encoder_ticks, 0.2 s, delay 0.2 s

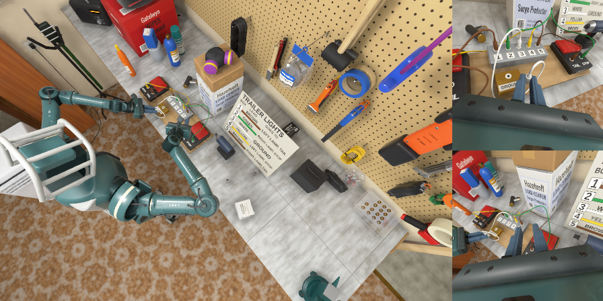R joints 108 65 -96 132 -122 57 60, 487 -172 276, 77 30 -57, 35 -94 -2, 22. L joints 83 55 -103 116 -139 23 43, 507 90 109, 57 -63 -54, -74 -67 0, 10. Torso joints 506. Base. Camera 163 -601 1274, 28 16 -95, 51 -86 0
3278,2789,958,3551,660,2695,2733,22,2992,2669,875,3369,470,2306,2535,10,506,0,0,2048

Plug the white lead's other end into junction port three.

3278,2788,958,3551,660,2695,2733,22,3008,2665,859,3346,500,2285,2511,0,506,0,0,2048
